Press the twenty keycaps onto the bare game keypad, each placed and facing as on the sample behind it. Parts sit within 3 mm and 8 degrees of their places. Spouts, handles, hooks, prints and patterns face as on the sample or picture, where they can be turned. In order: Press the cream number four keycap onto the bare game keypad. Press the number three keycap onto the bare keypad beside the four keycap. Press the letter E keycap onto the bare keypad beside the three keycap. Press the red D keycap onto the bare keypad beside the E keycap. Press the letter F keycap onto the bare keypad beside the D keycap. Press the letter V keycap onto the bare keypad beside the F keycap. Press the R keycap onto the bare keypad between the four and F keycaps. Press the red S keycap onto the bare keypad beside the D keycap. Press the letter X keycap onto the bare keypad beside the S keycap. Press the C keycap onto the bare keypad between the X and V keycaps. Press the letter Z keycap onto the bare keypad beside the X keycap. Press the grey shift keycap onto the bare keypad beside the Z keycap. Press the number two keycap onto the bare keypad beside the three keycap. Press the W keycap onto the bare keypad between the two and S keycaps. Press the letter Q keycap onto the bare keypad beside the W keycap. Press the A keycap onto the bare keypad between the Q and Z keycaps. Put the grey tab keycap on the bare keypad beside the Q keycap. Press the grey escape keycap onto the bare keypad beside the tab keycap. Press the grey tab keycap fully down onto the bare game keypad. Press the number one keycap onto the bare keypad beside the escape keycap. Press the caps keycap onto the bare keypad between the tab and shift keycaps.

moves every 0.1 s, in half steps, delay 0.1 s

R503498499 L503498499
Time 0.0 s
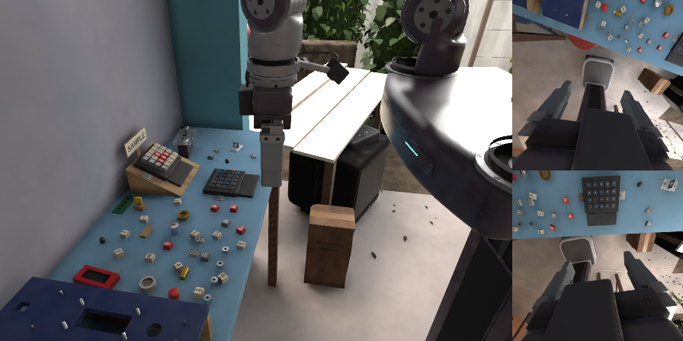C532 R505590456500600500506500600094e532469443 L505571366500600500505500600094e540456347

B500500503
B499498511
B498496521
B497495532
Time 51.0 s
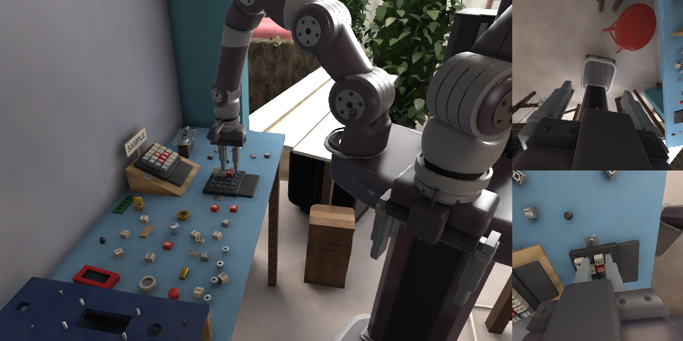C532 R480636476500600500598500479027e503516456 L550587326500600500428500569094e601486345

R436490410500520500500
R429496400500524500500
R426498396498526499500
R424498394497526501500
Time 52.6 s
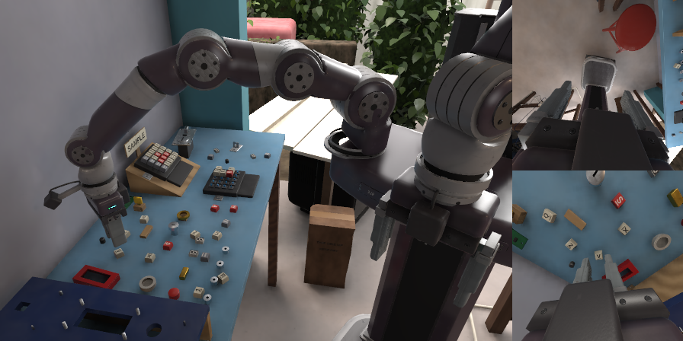C532 R420636397501600501563500423027e477541405 L549587326500600500428500569094e601486345

R501514498
hold
hold
R502498501
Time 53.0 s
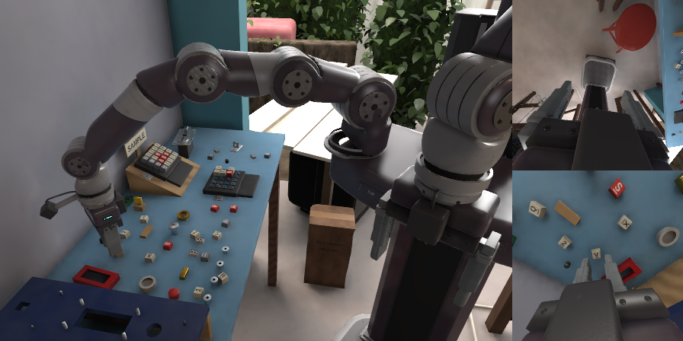C532 R419640395500600501562500422027e476545404 L550587326500600500428500569094e601486345

R502502501
R501516503
R501530503
R501524503
R502512501499500502485
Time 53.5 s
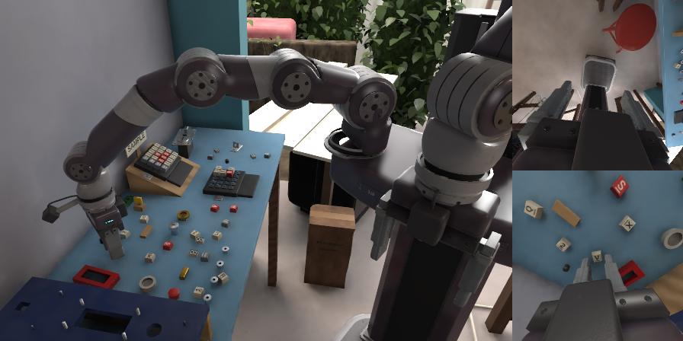C532 R418644396500600500562500422027e476548404 L549587326500600500428500569094e601486345

hold
hold
hold
hold
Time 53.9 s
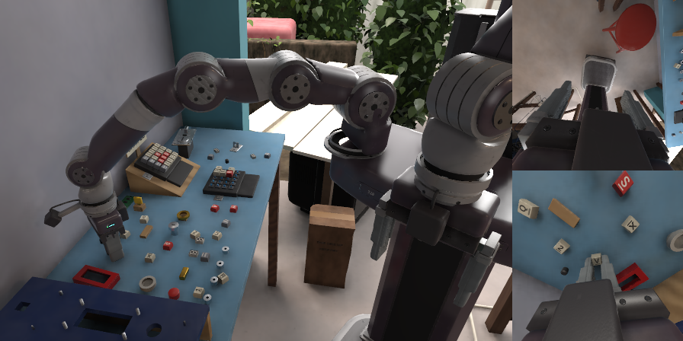C532 R418645396500600500562500422017e476549404 L550587326500600500428500569094e601486345

R503498499500500500495
hold
R504496501
R504496501
R504494501
R506478502
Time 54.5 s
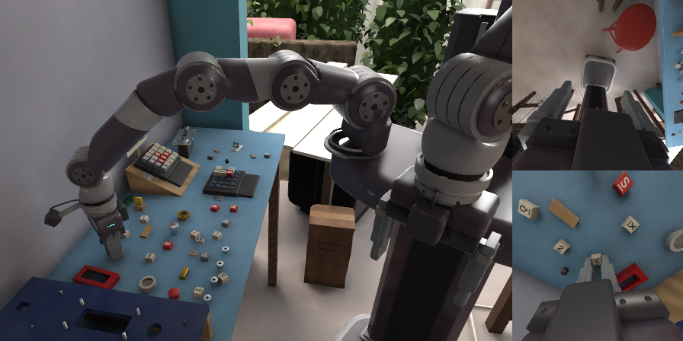C532 R419645396500600500562500422017e476549404 L549587326500600500428500569094e601486345

R509458510500494500500
R529440533500474500500
R552434558500452500500
R571454581501434498500
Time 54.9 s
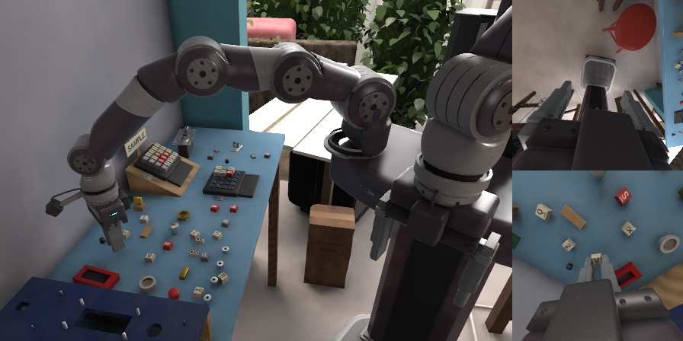C532 R421638399499600500569501427017e478539406 L549587326500600500428500569094e601486345

R583480596501424498500
R588496602501418498500
R590500602501416498500
R588500602501416498500e525458563 Le500502500
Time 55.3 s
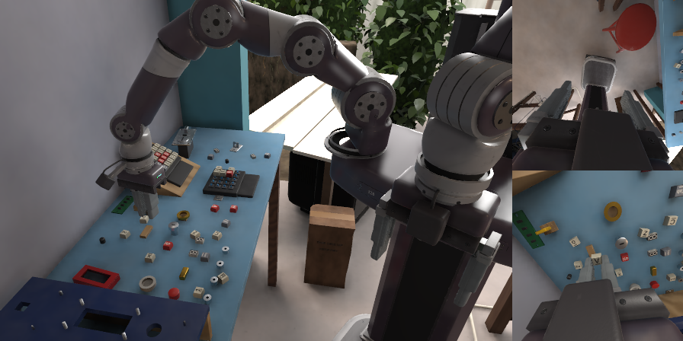C532 R437632418499600500596501473017e485523417 L550587326500600500428500569094e601486345

R588498602501418498500
R588498602503418499500
R590500602503418499500
R590498602500416500500
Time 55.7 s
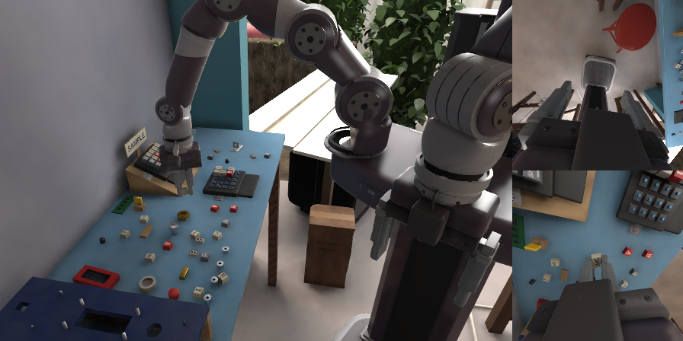C532 R456632439499600500594501533017e491515431 L549587326500600500428500569094e601486345

R588498602500418500500
R586500601503418499500
R585500599503418499500
R575508585503430499500
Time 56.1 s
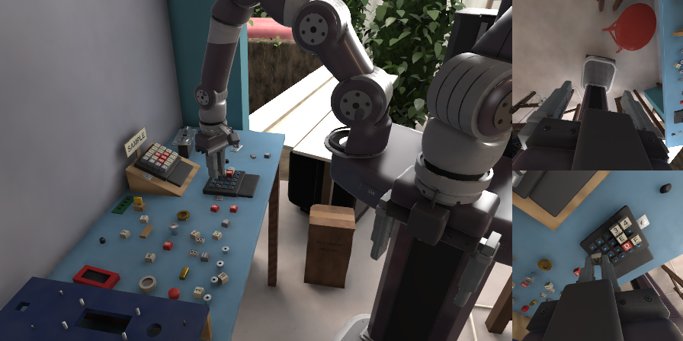C532 R474632461499600499558501581017e501511446 L550587326500600500428500569094e601486345

R560514567503446499500
R535518539503466499500
R516518516
R505512504
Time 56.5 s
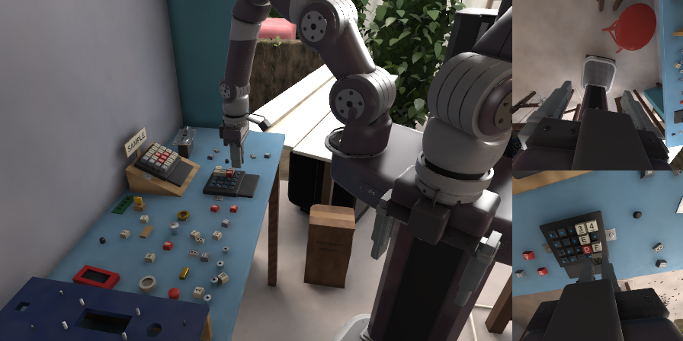C532 R486635475499600500521500598017e507513457 L550587326500600500428500569094e601486345

R502504501500498500500
R501498498
hold
R503498499500500500490
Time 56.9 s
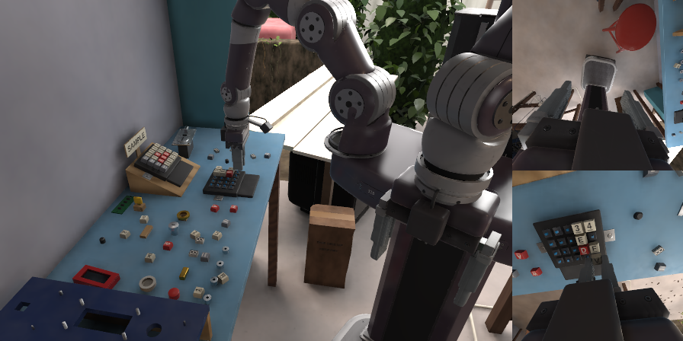C532 R487637475500600500519500598017e506514458 L550587326500600500428500569094e601486345

R503502499
R503506497
R503508497
R503510499
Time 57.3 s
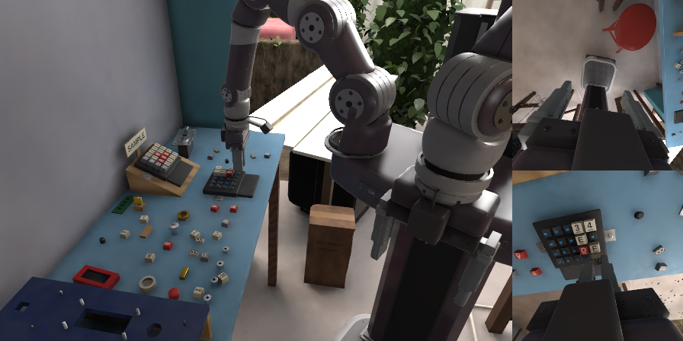C532 R487637475500600500519500598016e506515458 L550587326500600500428500569094e601486345

R503510499
R503510499
R503516499
R501520498
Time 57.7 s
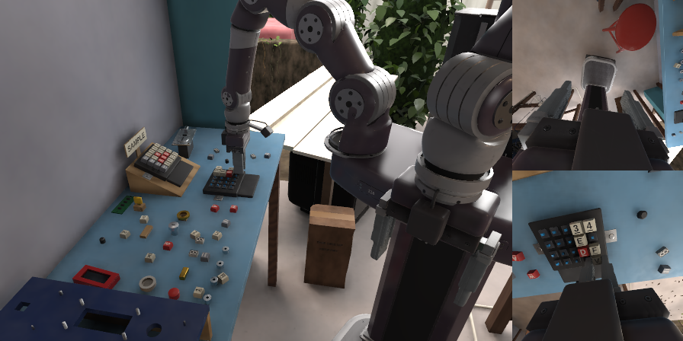C532 R487640475500600500519500598016e505517459 L550587326500600500428500569094e601486345

R500518500
hold
hold
hold
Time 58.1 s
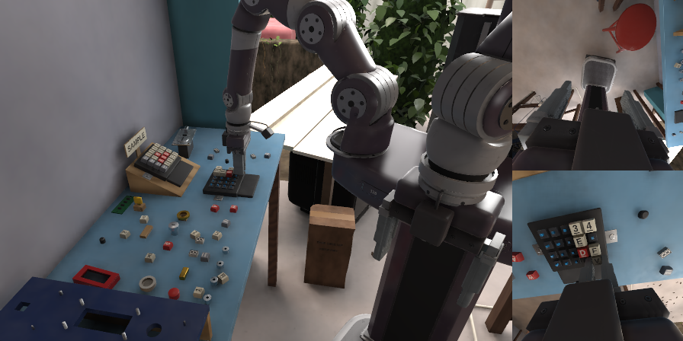C532 R487641475499600500520501598016e505518460 L550587326500600500428500569094e601486345

R502510501501500498511
R500502500
R501500498
R501498496
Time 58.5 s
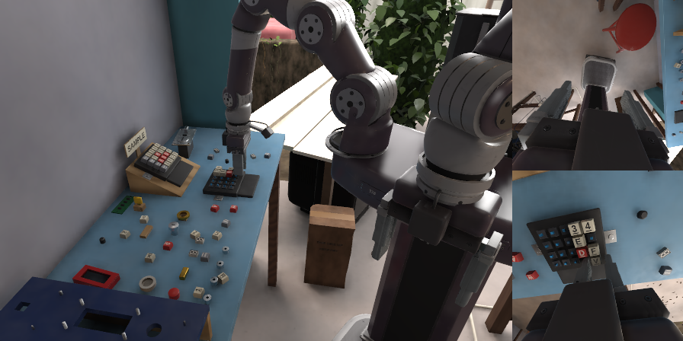C532 R488640475500600499520501598027e505517459 L550587326500600500428500569094e601486345

hold
R501494496
R501480492502498501500
R499466483500496500495
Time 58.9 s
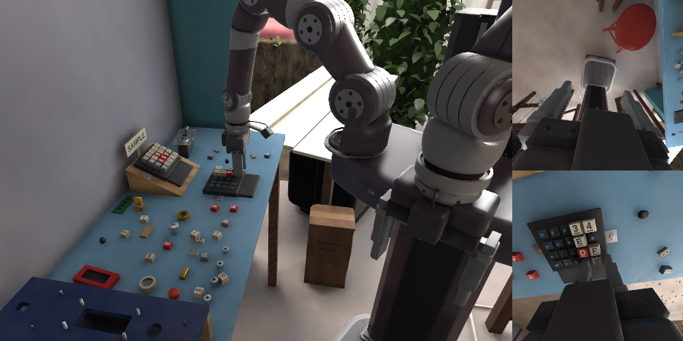C532 R487640475500600500520500598027e505517459 L550587326500600500428500569094e601486345

R498466455500488500500
R497476427500480500500
R496488399500472500500
R496496380500466500500
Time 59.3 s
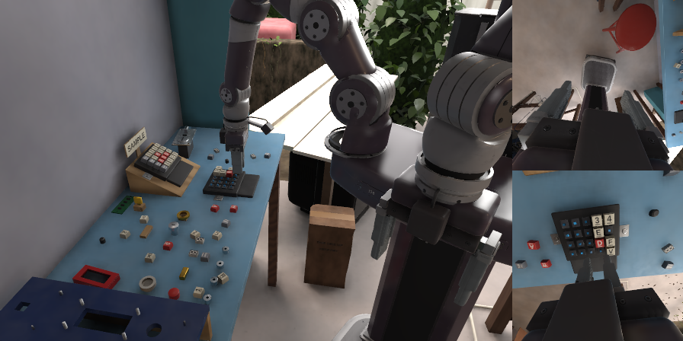C532 R487634466500600500511500599022e505511451 L550587326500600500428500569094e601486345

R495498372500464500500
R494500369498464499500
R494500369498464499500
R496500370498464499500
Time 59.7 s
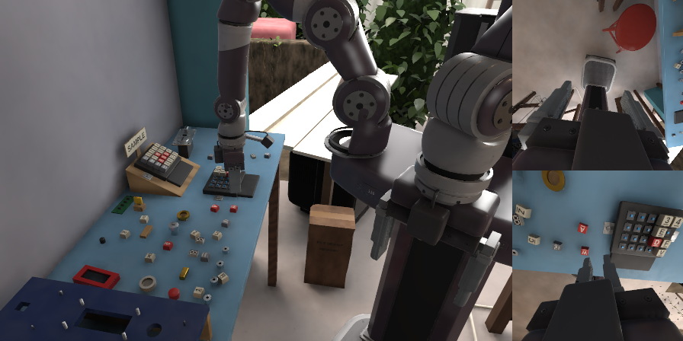C532 R484634439500600501485499599022e500508433 L550587326500600500428500569094e601486345

R494498369497464501500
R494498369497462501500
R495498367498462499500
R495500367498464499500
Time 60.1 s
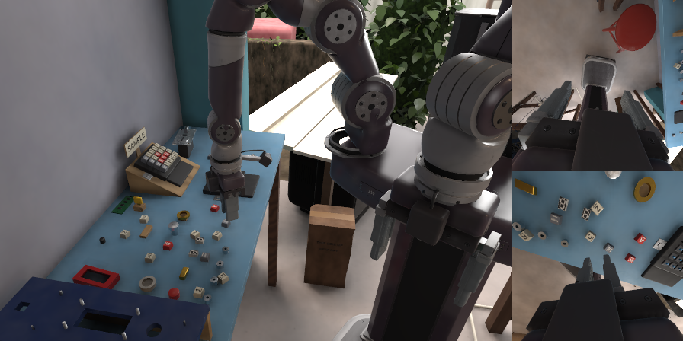C532 R483634412500600501459499591022e499508412 L549587326500600500428500569094e601486345

R497500374498466499500
R496500387498468499500
R496512412496476501500
R499524442496484501500
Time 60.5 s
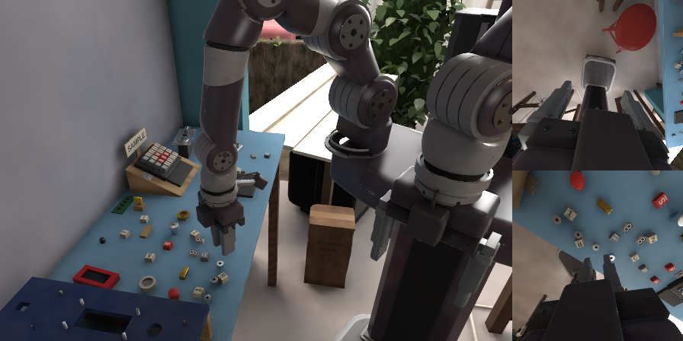C532 R481634385500600502437499578022e501510393 L549587326500600500428500569094e601486345

R500528470
R499524489
R501514498
hold
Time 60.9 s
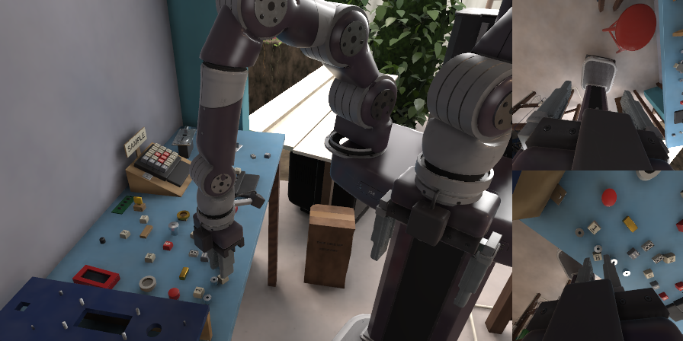C532 R480639377500600500432500573022e500516387 L550587326500600500428500569094e601486345

R502498501500500500500
hold
hold
R503500499
R503504499
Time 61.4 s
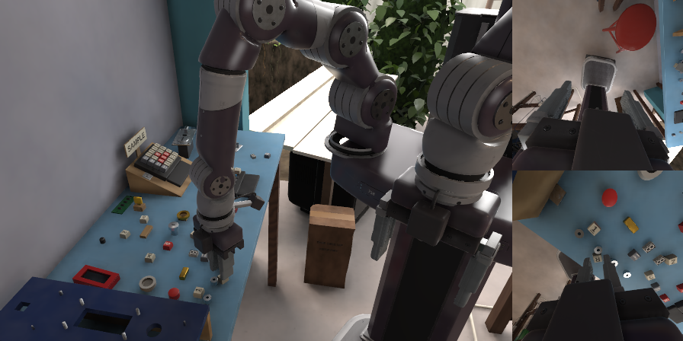C532 R480640377500600500432500573022e499516387 L550587326500600500428500569094e601486345

R502508501
R502508501
R502508501
R504510501500498500500
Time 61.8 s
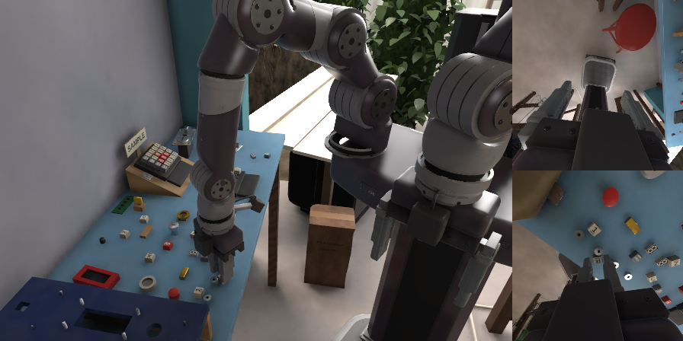C532 R480642377500600500432500573022e499518386 L550587326500600500428500569094e601486345

R502510501
R502510501
R502510501
R502508501
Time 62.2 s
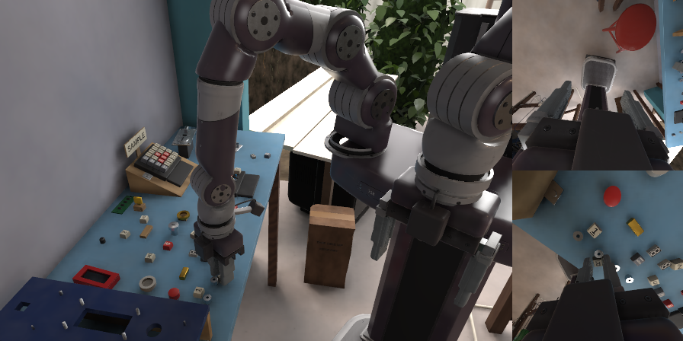C532 R480644377500600500431500573022e498520386 L550587326500600500428500569094e601486345

hold
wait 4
R504498501
hold
hold
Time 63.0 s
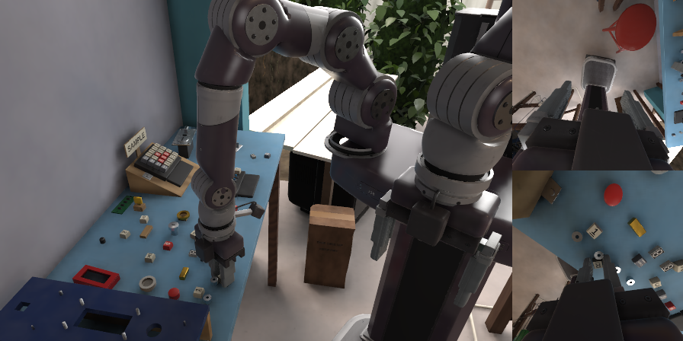C532 R480646377500600500431500573022e497521385 L550587326500600500428500569094e601486345

R502498501500500500490
hold
hold
hold
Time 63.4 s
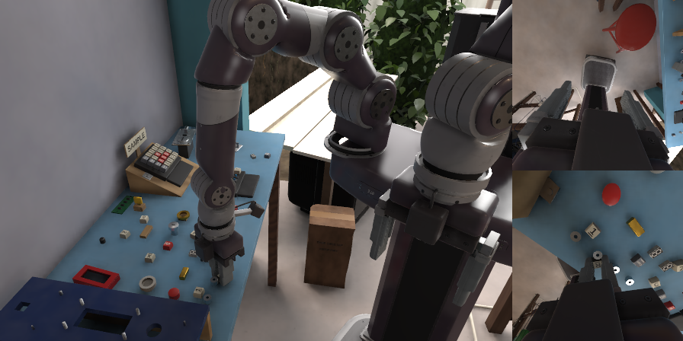C532 R480646377500600500431500573017e497521386 L549587326500600500428500569094e601486345

R503498497499500502495
hold
hold
R505480498500500500500
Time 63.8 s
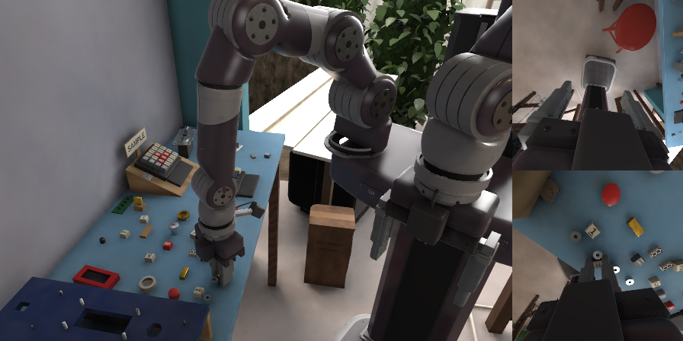C532 R480646377500600500432500573017e497521385 L549587326500600500428500569094e601486345

R504458501500502500500
R502438511500516500500
R503432528500534500500
R500454555500562500500
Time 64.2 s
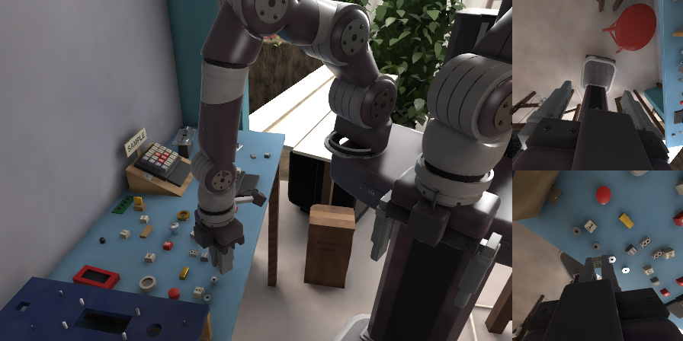C532 R481636379500600500438500578017e501514388 L550587326500600500428500569094e601486345

R497482577500590500500e489480551 Le500502500
R495496589500606500500e488494530 Le496496499
R495500595502612501500
R496500598500614500500
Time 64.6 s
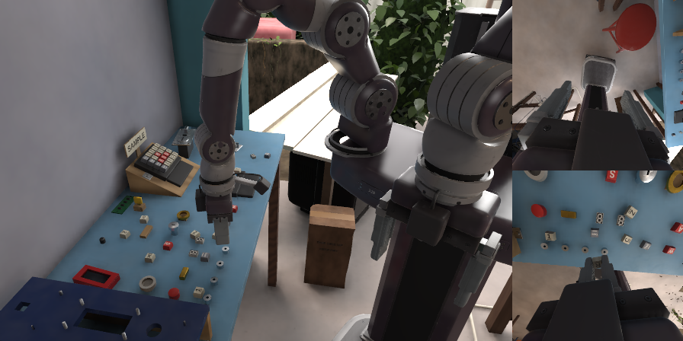C532 R480632395500600500500500600017e500508399 L549587326500600500428500569094e601486345

R496498598500616500500
R497498601503616499500
R497498601503616499500
R496498598502616501500
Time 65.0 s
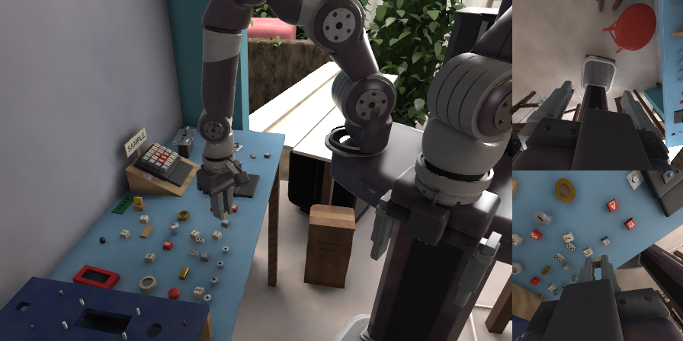C532 R479632417500600499576500565017e498508415 L550587326500600500428500569094e600486345

R496498598502614501500
R496500598503614499500
R496500598503616499500
R496498598504616499500
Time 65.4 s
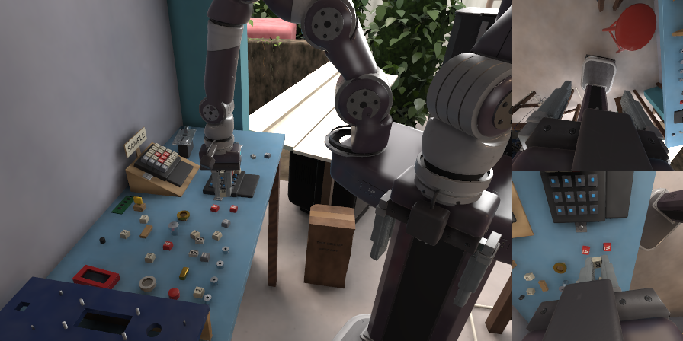C532 R478632437500600499599500485017e498508430 L550587326500600500428500569094e600486345

R496498598504616499500
R496498598503616499500
R496498598502614501500
R497498596502610501500
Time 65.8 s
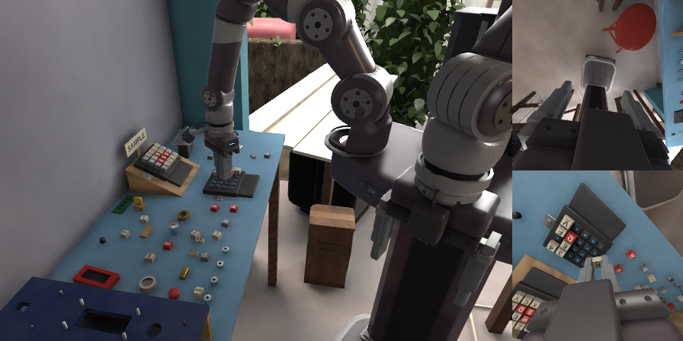C532 R477632458500600499554499416017e501510444 L550587326500600500428500569094e600486345

R495500589503604499500
R497506571503582499500
R498514548503556499500
R500518525502530501500
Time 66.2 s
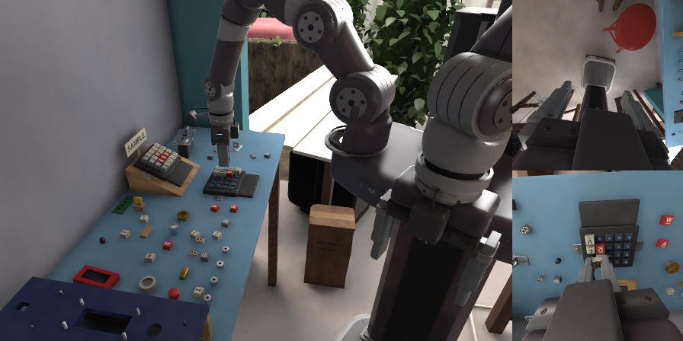C532 R476633475500600499489499401017e503514454 L550587326500600500428500569094e600486345

R501516509502512501500
R502510501
R501502498
hold
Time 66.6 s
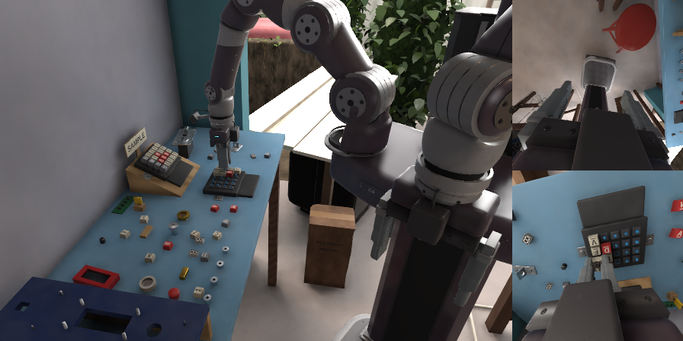C532 R476636477500600500480500402017e502517457 L550587326500600500428500569094e600486345

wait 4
R501498498
hold
hold
hold
R500504500500500500507
R500508500
R501508498
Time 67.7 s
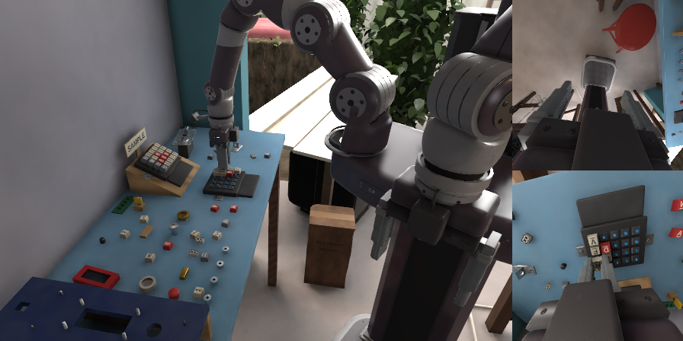C532 R476637477500600500480500402017e501518457 L550587326500600500428500569094e600486345

R503506499
hold
R503498499500498500510
R501498498500498500504
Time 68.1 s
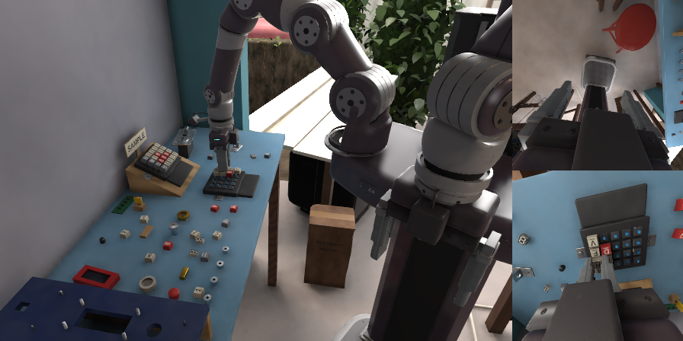C532 R476638477500600500480500402017e501519457 L550587326500600500428500569094e600486345

R500498500
hold
hold
hold
R503496499500500500507
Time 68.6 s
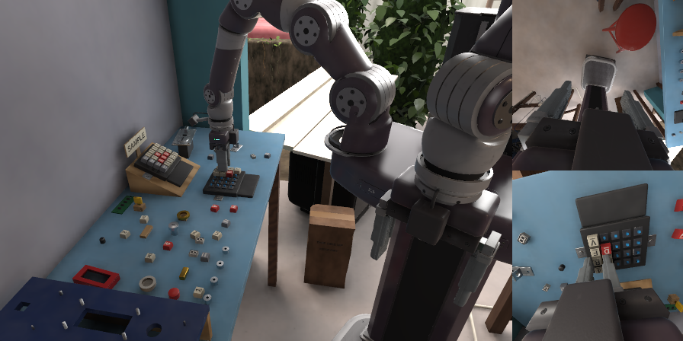C532 R476638477500600500481500402021e501519457 L550587326500600500428500569094e600486345

R503492499
R503488499
R503490499
hold
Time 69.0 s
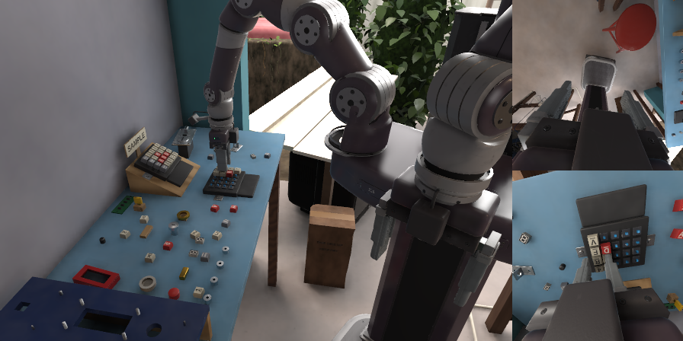C532 R476637477500600500481500402028e501518457 L550587326500600500428500569094e600486345

hold
hold
R502498501502500501479
R502500501
R503502499
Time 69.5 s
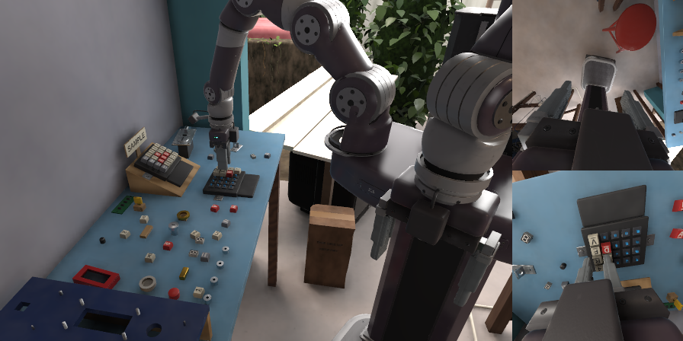C532 R476637477500600500481500402008e501518457 L550587326500600500428500569094e600486345

R503504499
R503506499
R500506500499502502500
R500502500499506502500
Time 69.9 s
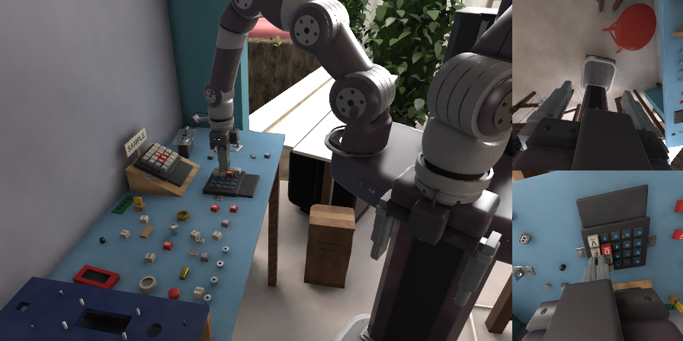C532 R476638477500600500481500402004e501518457 L550587326500600500428500569094e600486345

R500504500500510500500
R501510498500508500500
R501516498500504500500
R501518498
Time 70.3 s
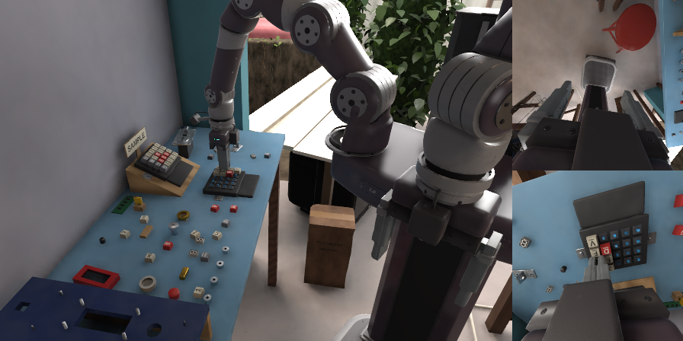C532 R476638477499600500475500403004e501519457 L550587326500600500428500569094e600486345

hold
hold
R496492488500492500500
R489472469500482500524
R476466435500462500500
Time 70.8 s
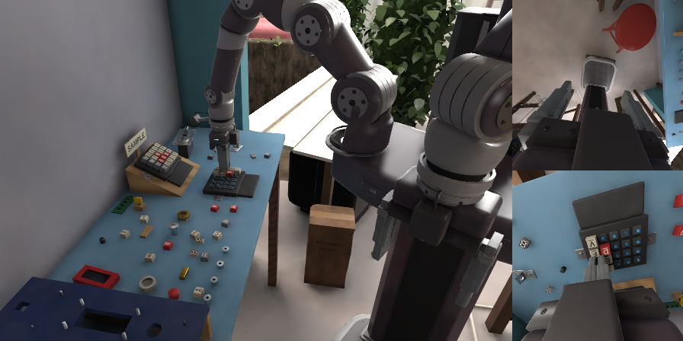C532 R476638476500600500477500403004e501519457 L550587326500600500428500569094e600486345

R468476402500442500500
R461490385500432500500
R457496380498428499500
R455498379497426501500
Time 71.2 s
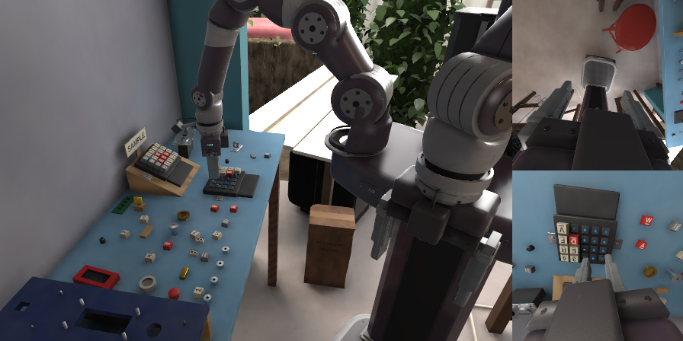C532 R468634458500600501515501401028e497514443 L550587326500600500428500569094e600486345

R455498377497424501500
R457498378497426501500
R455498377497426501500
R456498375497426501500
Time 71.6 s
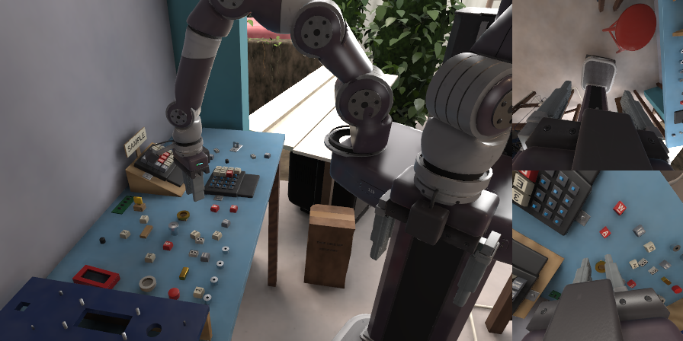C532 R458634432500600501565501424028e491515426 L549587326500600500428500569094e600486345

R458500382498428499500
R467512404498442499500
R476522433497460501500
R488526466497478501500
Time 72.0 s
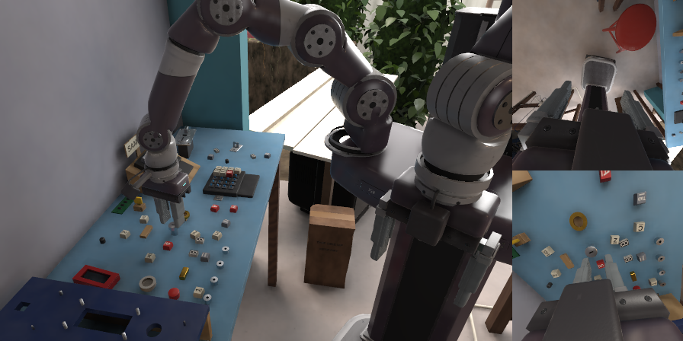C532 R449635408501600501593500465028e487519411 L549587326500600500428500569094e600486345

R496522488
R501512498
R502502501
hold
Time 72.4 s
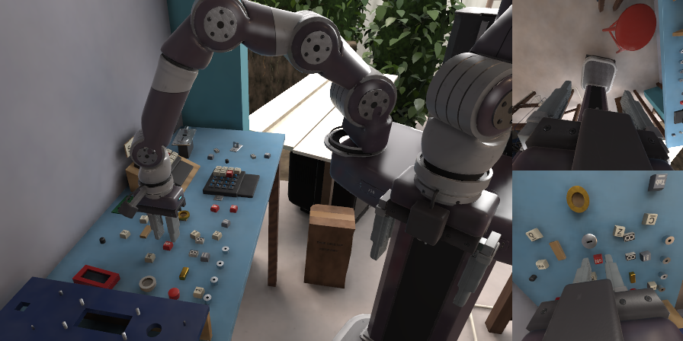C532 R447640403500600500597500474028e485524408 L549587326500600500428500569094e600486345

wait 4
R504498501
hold
hold
hold
R502516501
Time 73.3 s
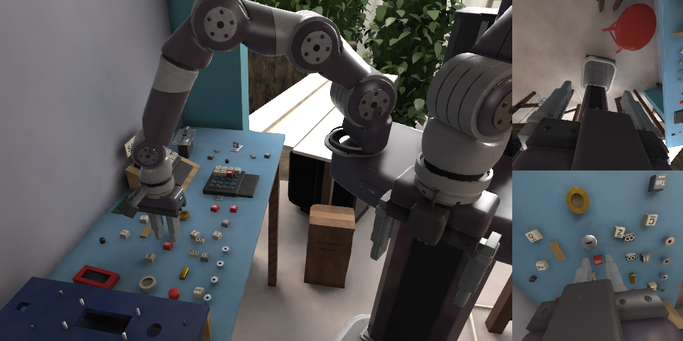C532 R447640404500600500596500474028e485524408 L549587326500600500428500569094e600486345

R501532498
R501526498499498502500
R500510500499498502484
R504500501
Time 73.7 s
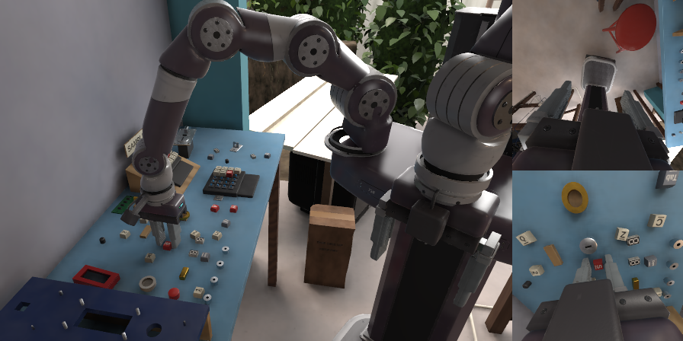C532 R447645403500600500597500474028e483528408 L549587326500600500428500569094e600486345

hold
hold
hold
hold
R502478501500498500500
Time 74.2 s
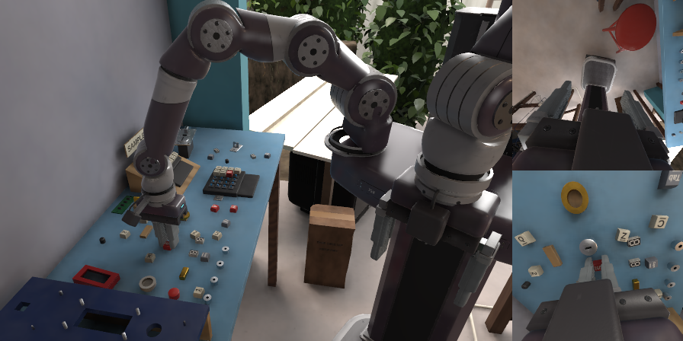C532 R447645404500600500597500475016e483528408 L549587326500600500428500569094e600486345

R506456506500490500500
R514432526500464500500
R525422544500434500500
R534438562500406500500
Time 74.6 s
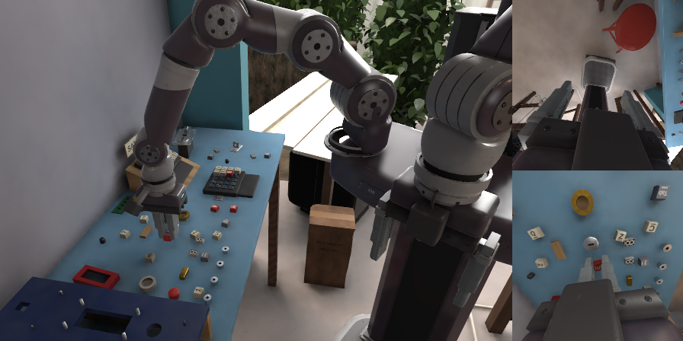C532 R448637406500600500599500486016e487521410 L549587326500600500428500569094e600486345

R540464575501390498500
R541484579501384498500
R541496577500384500500
R543500578500384500500
